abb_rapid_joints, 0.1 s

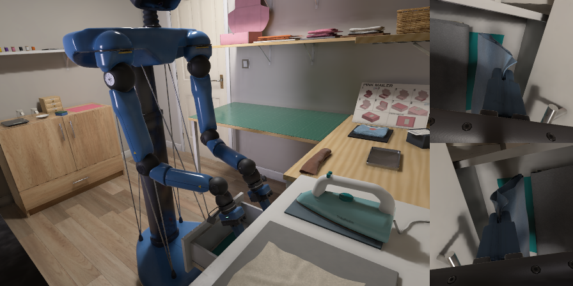R joints -18 4 84 -11 -59 -69, 551 -99 686, 50 -1 -86, -86 -1 -50, 3. L joints -18 4 84 -12 -60 -68, 551 102 686, 50 2 -86, 86 0 50, 3. Torso joints 624. Base. Camera 1000 -726 1380, -62 69 -36, 76 65 -6
T_ROB_R: MoveAbsJ [-18.3,4.0,83.7,-11.1,-59.4,-68.6], vmax, fine, tool0;
T_ROB_R: g_MoveTo 2.9;
T_ROB_L: MoveAbsJ [-18.2,3.8,83.9,-11.8,-59.6,-67.9], vmax, fine, tool0;
T_ROB_L: g_MoveTo 2.9;
Set_torso [623.9];
Set_base [0.0,0.0,0.0];

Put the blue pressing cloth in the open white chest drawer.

T_ROB_R: MoveAbsJ [-18.7,4.9,78.7,-12.2,-56.4,-66.8], vmax, fine, tool0;
T_ROB_R: g_MoveTo 0.4;
T_ROB_L: MoveAbsJ [-18.2,4.5,79.2,-12.1,-56.4,-67.2], vmax, fine, tool0;
T_ROB_L: g_MoveTo 0.0;
Set_base [0.1,-0.2,0.0];
